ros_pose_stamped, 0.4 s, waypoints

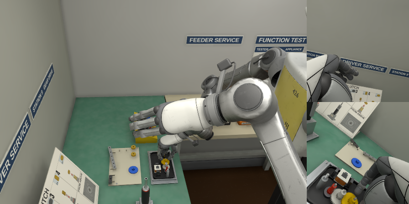R 527 -112 855, 5 0 -100, 99 13 5, 11, tips 15 31 134, 16 70 135, 7 46 76, -11 45 69. L 587 266 1394, 34 -66 -67, -90 -43 -3, 104, tips 9 10 133, 25 -112 135, 7 -113 135, -11 -113 131. Camera 600 762 1776, 0 -83 -56, -100 -2 4
right_pose: {position: {x: 0.5265, y: -0.1119, z: 0.8552}, orientation: {x: 0.659, y: 0.752, z: 0.017, w: 0.018}}
right_gripper: {position: 0.0106}
right_thumb: {thumb_x: 0.0154, thumb_y: 0.0313, thumb_z: 0.1340}
right_index: {index_x: 0.0164, index_y: 0.0698, index_z: 0.1353}
right_middle: {middle_x: 0.0073, middle_y: 0.0463, middle_z: 0.0756}
right_ring: {ring_x: -0.0106, ring_y: 0.0445, ring_z: 0.0691}
left_pose: {position: {x: 0.5866, y: 0.2656, z: 1.3940}, orientation: {x: 0.771, y: -0.491, z: 0.351, w: 0.204}}
left_gripper: {position: 0.1037}
left_thumb: {thumb_x: 0.0088, thumb_y: 0.0099, thumb_z: 0.1331}
left_index: {index_x: 0.0249, index_y: -0.1125, index_z: 0.1348}
left_middle: {middle_x: 0.0065, middle_y: -0.1125, middle_z: 0.1353}
left_ring: {ring_x: -0.0114, ring_y: -0.1131, ring_z: 0.1313}

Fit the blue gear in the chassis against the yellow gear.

right_pose: {position: {x: 0.5271, y: -0.1114, z: 0.8916}, orientation: {x: 0.659, y: 0.752, z: 0.018, w: 0.017}}
right_thumb: {thumb_x: 0.0152, thumb_y: 0.0312, thumb_z: 0.1340}
right_index: {index_x: 0.0163, index_y: 0.0695, index_z: 0.1353}
right_middle: {middle_x: 0.0069, middle_y: 0.0467, middle_z: 0.0793}
right_ring: {ring_x: -0.0106, ring_y: 0.0437, ring_z: 0.0714}
left_pose: {position: {x: 0.5864, y: 0.2654, z: 1.3941}, orientation: {x: 0.771, y: -0.491, z: 0.352, w: 0.203}}
